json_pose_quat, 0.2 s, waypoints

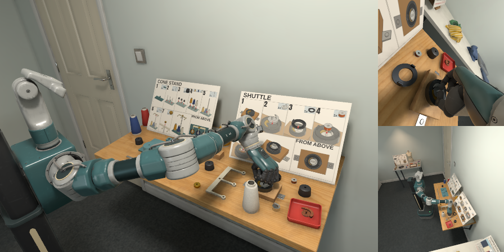R 573 -509 36, -23 -2 -97, 8 -100 0, 0, tips 17 37 106, 20 52 107, 6 44 68, -10 41 60, -21 40 55. Base. Camera -57 -882 664, 57 68 -46, 73 -68 -10
{"arm": {"position": [0.573, -0.509, 0.036], "rotation": [0.007, 0.993, 0.041, -0.115], "gripper": 0.000, "thumb": [0.017, 0.037, 0.106], "index": [0.020, 0.052, 0.107], "middle": [0.006, 0.044, 0.068], "ring": [-0.010, 0.041, 0.060], "little": [-0.021, 0.040, 0.055]}, "base": [0.000, 0.000, 0.000]}

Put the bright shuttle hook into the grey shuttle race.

{"arm": {"position": [0.573, -0.509, 0.033], "rotation": [0.047, 0.992, 0.036, -0.111], "thumb": [0.018, 0.039, 0.105], "index": [0.020, 0.049, 0.106]}}
